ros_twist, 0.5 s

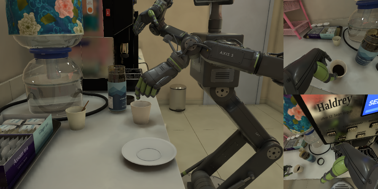R 352 -51 335, 5 74 -67, 93 -28 -23, 96, tips 15 -12 123, 21 106 124, 4 106 125, -13 107 122, -28 104 102. L 372 388 110, 25 -39 -89, -85 -52 -1, 30, tips 15 -16 125, 15 -78 125, 7 -44 74, -10 -40 66, -21 -39 60. Camera 415 1186 345, -3 -96 -28, -100 3 0

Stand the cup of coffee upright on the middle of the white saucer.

right_twist: {linear: {x: 0.001, y: 0.000, z: 0.000}, angular: {x: 0.00, y: 0.00, z: 0.00}}
right_gripper: {position: 0.096}
right_thumb: {thumb_x: 0.000, thumb_y: 0.000, thumb_z: 0.000}
right_index: {index_x: 0.000, index_y: 0.000, index_z: 0.000}
right_middle: {middle_x: 0.000, middle_y: 0.000, middle_z: 0.000}
right_ring: {ring_x: 0.000, ring_y: 0.000, ring_z: 0.000}
right_little: {little_x: 0.000, little_y: 0.000, little_z: 0.000}
left_twist: {linear: {x: -0.002, y: -0.001, z: -0.010}, angular: {x: -0.01, y: -0.01, z: 0.02}}
left_gripper: {position: 0.030}
left_thumb: {thumb_x: 0.000, thumb_y: 0.000, thumb_z: 0.000}
left_index: {index_x: 0.000, index_y: 0.000, index_z: 0.000}
left_middle: {middle_x: 0.000, middle_y: 0.000, middle_z: 0.000}
left_ring: {ring_x: 0.000, ring_y: 0.000, ring_z: 0.000}
left_little: {little_x: 0.000, little_y: 0.000, little_z: 0.000}
